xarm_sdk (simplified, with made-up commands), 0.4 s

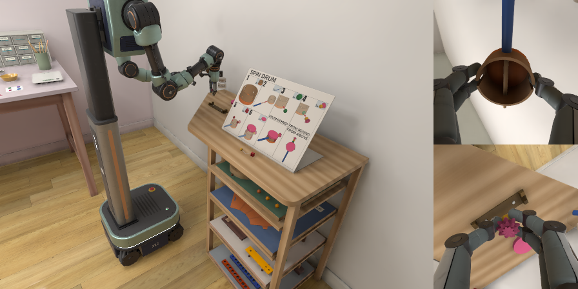R 477 -164 1021, 16 24 -96, 44 85 29, 7, tips 0 -12 145, 12 11 146, -12 12 146. L 581 49 1100, 64 -66 39, 76 60 -25, 65, tips 0 42 146, 12 -40 147, -12 -41 146. Base. Camera -388 -1331 1544, 52 68 -52, 80 -60 3
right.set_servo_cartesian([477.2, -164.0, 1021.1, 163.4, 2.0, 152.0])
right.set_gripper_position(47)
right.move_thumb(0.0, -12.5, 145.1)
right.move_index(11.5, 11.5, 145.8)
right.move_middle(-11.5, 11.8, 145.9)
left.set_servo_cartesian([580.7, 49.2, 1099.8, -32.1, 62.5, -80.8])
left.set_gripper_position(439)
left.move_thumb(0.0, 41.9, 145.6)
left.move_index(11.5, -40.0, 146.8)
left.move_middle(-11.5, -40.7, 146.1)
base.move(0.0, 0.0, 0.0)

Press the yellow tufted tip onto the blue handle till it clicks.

right.set_servo_cartesian([477.4, -163.9, 1021.0, 163.4, 2.0, 152.0])
right.set_gripper_position(0)
right.move_thumb(0.0, -5.0, 142.1)
right.move_index(11.5, 5.7, 143.4)
right.move_middle(-11.5, 4.9, 142.9)
left.set_servo_cartesian([581.1, 49.5, 1099.6, -32.2, 62.5, -80.8])
left.set_gripper_position(338)
left.move_thumb(0.0, 21.8, 142.6)
left.move_index(11.5, -26.0, 145.6)
left.move_middle(-11.5, -24.9, 143.6)
base.move(-3.1, -2.8, -0.8)
